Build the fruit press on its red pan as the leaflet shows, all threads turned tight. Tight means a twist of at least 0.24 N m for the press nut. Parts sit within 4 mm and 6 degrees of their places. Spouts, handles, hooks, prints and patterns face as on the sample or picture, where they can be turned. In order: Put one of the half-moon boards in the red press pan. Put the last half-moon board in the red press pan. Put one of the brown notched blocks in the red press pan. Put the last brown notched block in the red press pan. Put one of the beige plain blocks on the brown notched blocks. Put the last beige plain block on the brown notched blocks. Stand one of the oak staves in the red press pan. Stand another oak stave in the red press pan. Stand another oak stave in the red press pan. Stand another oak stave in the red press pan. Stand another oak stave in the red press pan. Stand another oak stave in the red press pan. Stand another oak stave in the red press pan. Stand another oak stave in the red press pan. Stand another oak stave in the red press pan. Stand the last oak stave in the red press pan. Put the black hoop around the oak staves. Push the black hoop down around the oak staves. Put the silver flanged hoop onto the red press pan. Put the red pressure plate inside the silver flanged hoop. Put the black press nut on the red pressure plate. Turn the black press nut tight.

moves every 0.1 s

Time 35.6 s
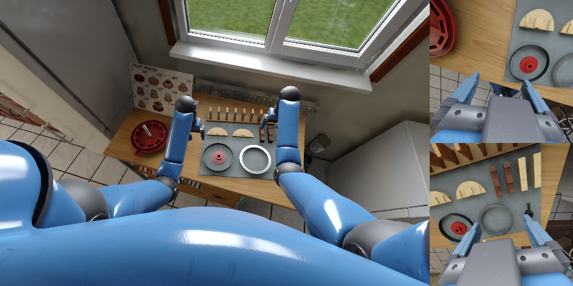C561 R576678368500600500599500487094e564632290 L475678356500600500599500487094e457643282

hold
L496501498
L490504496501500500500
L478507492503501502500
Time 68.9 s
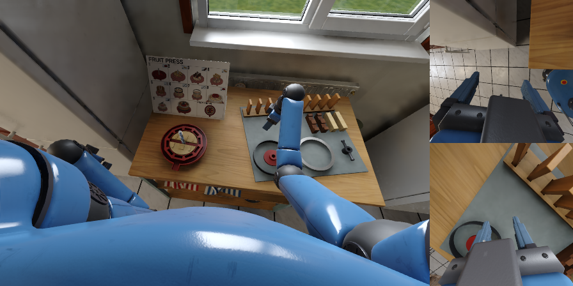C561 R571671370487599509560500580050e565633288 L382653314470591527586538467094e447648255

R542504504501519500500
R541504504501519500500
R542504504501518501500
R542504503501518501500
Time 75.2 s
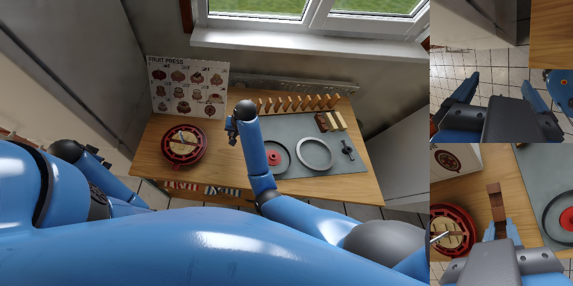C561 R520663351491597522598512487023e548642270 L382653314470591527586538467094e447648255

R449498490500503502500
R449498490501503502500
R449499490501502502500
R449501490500502502500
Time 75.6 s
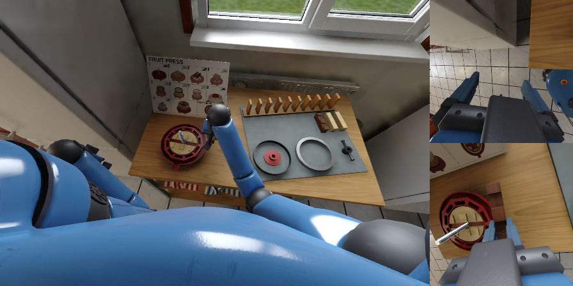C561 R497663347490597523598514483023e540641270 L382653314470591527586538467094e447648255

R449502490500503502500
R449504491500503502500
R450508491501502502500
R457512492
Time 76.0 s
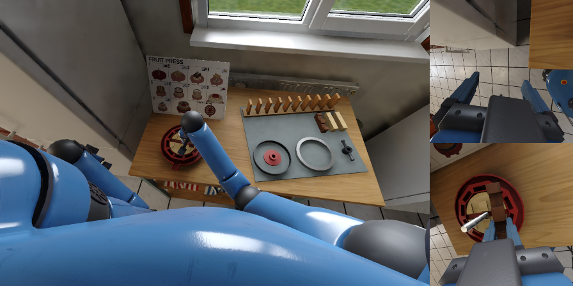C561 R475666343489596524596516479023e530638271 L382653314470591527586538467094e447648255

R469516493500500501500
R482517496
R493516499
R499511500
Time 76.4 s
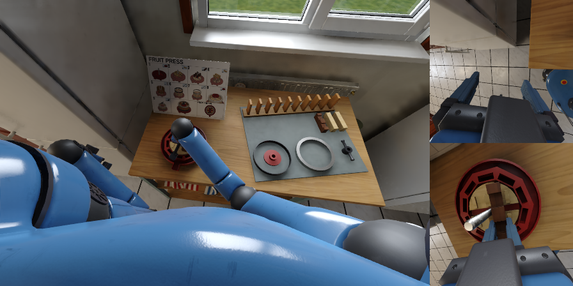C561 R467673342489596524596517479023e527637271 L382653314470591527586538467094e447648255

hold
hold
hold
hold
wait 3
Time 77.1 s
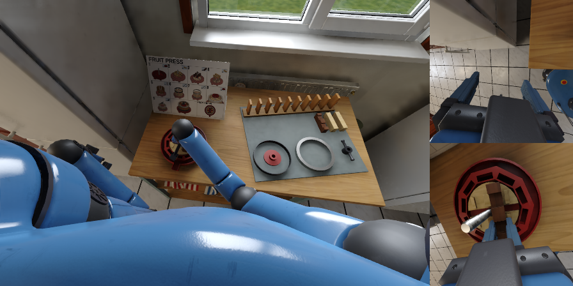C561 R468674342488596524596517479023e527637271 L382653314470591527586538467094e447648255

R500501500501502500500
R501503501501503501500
R501504501
R500503500
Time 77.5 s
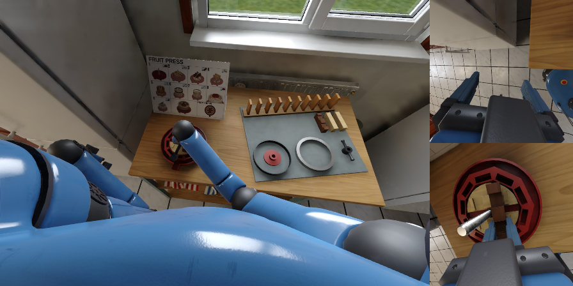C561 R468675342488596525596518477023e527637270 L382653314470591527586538467094e447648255

R501502499
R503501499500500499500
R502501500499500495500
R499502500498500491500
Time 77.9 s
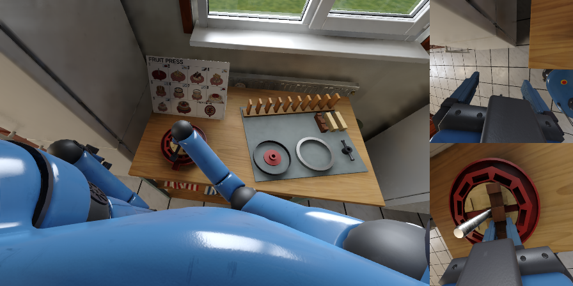C561 R468676342493597524596513477023e527637271 L382653314470591527586538467094e447648255

R497502500498500489500
R498501501498500490500
R499501500498500494500
R499501500
